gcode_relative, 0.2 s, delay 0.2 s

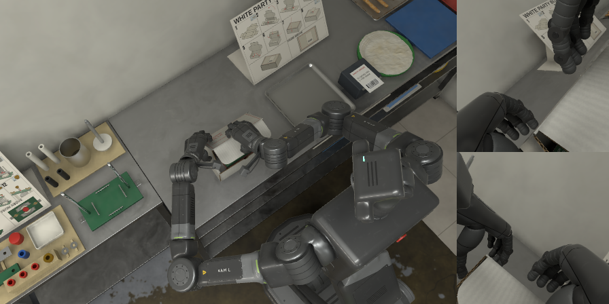R 451 109 1026, 32 3 -95, 94 9 32, 51, tips 16 14 124, 21 80 125, 4 80 125, -13 80 122, -28 82 109. L 519 185 953, 5 -36 -93, -81 53 -25, 52, tips 15 -14 124, 21 -79 126, 4 -81 126, -12 -81 122, -28 -83 110. Base. Camera -42 423 2261, 36 -20 -91, -58 -81 -5

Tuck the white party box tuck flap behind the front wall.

T1 G91 G1 X-0.1 Y0.0 Z-9.9 A-0.1 B0.2 C0.2 S51.5
T2 G91 G1 X12.9 Y5.3 Z2.0 A5.5 B-0.3 C-3.5 S83.3
T2 M100 (thumb) 0.0 8.4 0.0
T2 M100 (index) 0.1 -10.5 -0.4
T2 M100 (middle) 0.0 -8.8 -1.0
T2 M100 (ring) 0.0 -8.6 0.0
T2 M100 (little) 0.3 -6.3 -2.6
